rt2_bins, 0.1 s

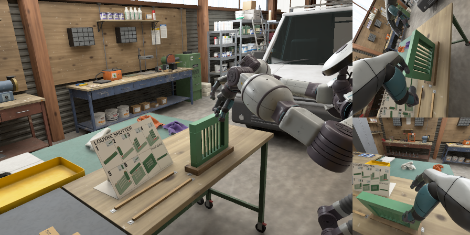R 737 -22 357, 17 47 -86, 94 -33 1, 87, tips 21 4 153, 30 112 155, 6 112 155. L 686 296 327, 37 18 -91, -43 90 0, 29, tips 24 -24 134, 25 -92 135, 9 -54 93. Base. Camera 423 1444 708, 36 -88 -30, -93 -36 -6

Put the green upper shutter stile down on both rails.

0 122 112 135 128 128 128 68 128 128 128 128 128 128 128 128 128 128 128 128 128 128 128 192 128 128 128 128 128 128 128 128 128 128 128 128
